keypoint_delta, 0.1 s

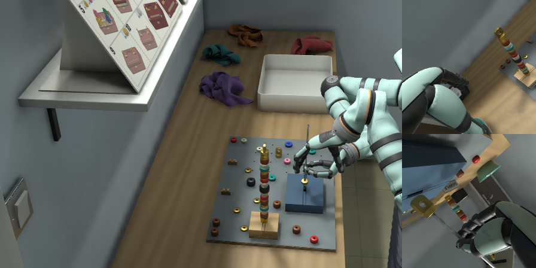R 257 1042 1422, -99 0 16, -16 15 -98, 1, tips 13 32 104, 19 45 106, 5 46 105. L 234 837 1138, 0 100 0, 99 0 -16, 81, tips 13 10 103, 18 -89 104, 3 -90 105. Base. Camera 1176, -3 54 84, 100 5 0

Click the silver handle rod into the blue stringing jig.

R499502496502499502502498511t500508498i499494498m500497498 L500500500 B500500500
